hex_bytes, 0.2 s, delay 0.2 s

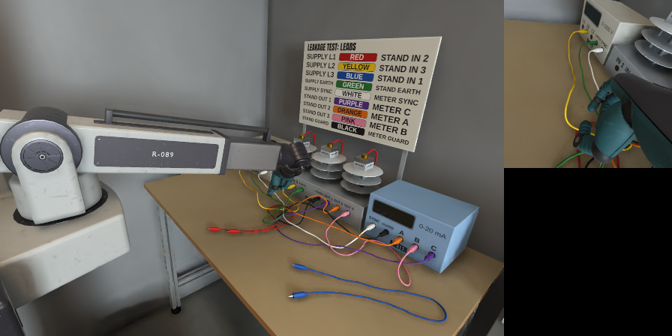R 67 481 921, -38 93 -1, 13 7 99, 3, tips 18 32 104, 19 64 105, 6 36 87, -9 32 78, -18 32 71. Base. Camera 557, 0 38 92, 100 -1 0

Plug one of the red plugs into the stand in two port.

800800800800800800F86800800800800800800800800800800800800800800800800800800
